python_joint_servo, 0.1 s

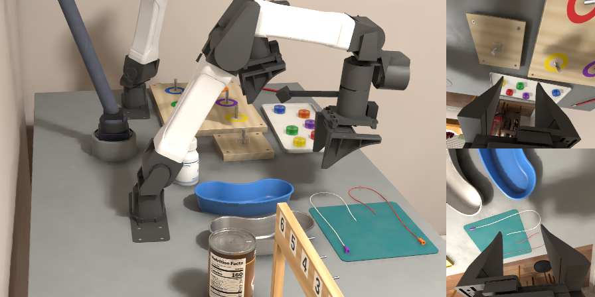R joints 0 28 71 84 90 3, 398 -294 915, -6 0 -100, 5 100 0, 75. L joints 42 13 91 65 97 40, 316 62 912, 22 -4 -97, 2 100 -4, 64. Camera -9 -1571 1514, 15 90 -41, 99 -15 3
right.servo_j([0.007, 0.495, 1.240, 1.470, 1.565, 0.057])
right.gripper.move(0.075)
left.servo_j([0.725, 0.235, 1.583, 1.126, 1.688, 0.701])
left.gripper.move(0.064)

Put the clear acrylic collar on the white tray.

left.servo_j([0.838, 0.304, 1.518, 1.122, 1.722, 0.814])
left.gripper.move(0.061)
